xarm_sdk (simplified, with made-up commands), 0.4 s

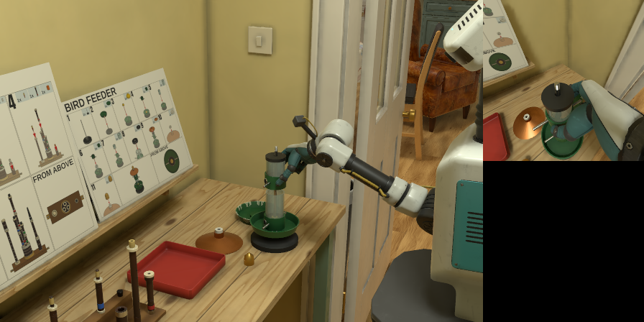R 573 -430 960, 51 34 -79, 57 -82 1, 53, tips 15 11 124, 24 78 126, 6 79 125, -10 43 56, -22 42 51. Base. Camera -52 1034 1623, 42 -83 -36, -89 -45 0
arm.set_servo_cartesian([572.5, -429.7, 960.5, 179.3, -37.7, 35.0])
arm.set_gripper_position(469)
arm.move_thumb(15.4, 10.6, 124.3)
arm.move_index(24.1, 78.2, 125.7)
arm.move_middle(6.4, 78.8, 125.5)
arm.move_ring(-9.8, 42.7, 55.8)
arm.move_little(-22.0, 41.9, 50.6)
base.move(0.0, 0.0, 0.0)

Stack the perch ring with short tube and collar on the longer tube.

arm.set_servo_cartesian([572.6, -429.7, 940.2, 179.4, -37.8, 34.9])
arm.set_gripper_position(339)
arm.move_thumb(16.8, 23.7, 123.3)
arm.move_index(23.5, 71.7, 125.1)
arm.move_middle(6.3, 72.5, 124.3)
arm.move_ring(-10.0, 42.1, 56.2)
arm.move_little(-21.6, 41.9, 50.5)
base.move(0.0, -0.1, 0.0)
